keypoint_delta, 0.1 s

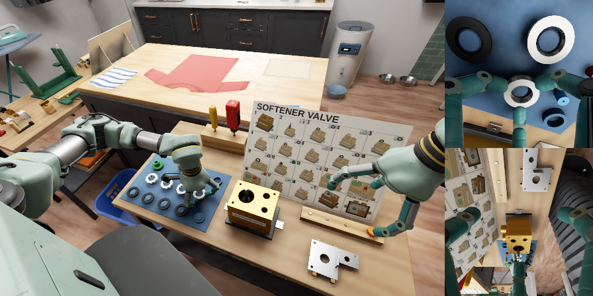R 257 408 225, -26 96 11, -78 -14 -61, 110, tips 0 -63 147, 55 31 147, -55 31 147. L -130 640 390, 0 100 0, -53 0 85, 37, tips 0 30 133, 22 -11 131, -22 -12 131. Base. Camera 651, -6 72 69, 100 8 0

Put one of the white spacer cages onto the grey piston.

R500500500496499497504501503i500500500m500500500 L504479498507501488491501513t500497499i494501498m507503498 B500500500
